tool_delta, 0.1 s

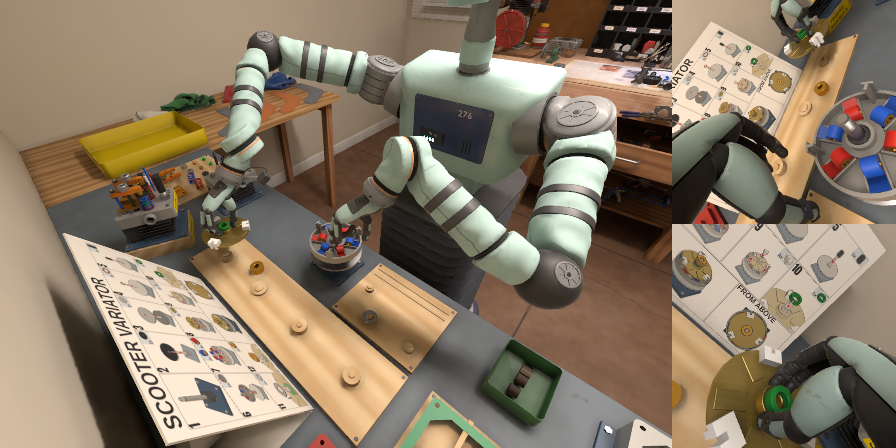R -284 469 536, -1 100 -2, -75 -2 -66, 23, tips 12 20 104, 20 55 105, 5 56 105. L 13 437 449, 0 100 0, 97 0 25, 34, tips 13 -8 104, 13 -71 106, 5 -38 61. Base. Camera 580, -2 66 75, 100 4 0

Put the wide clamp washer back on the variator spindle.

R533471477500500500485t501514497i499492498m500493498 L473507512500500515520t500515500i500486499m500501502 B500500500
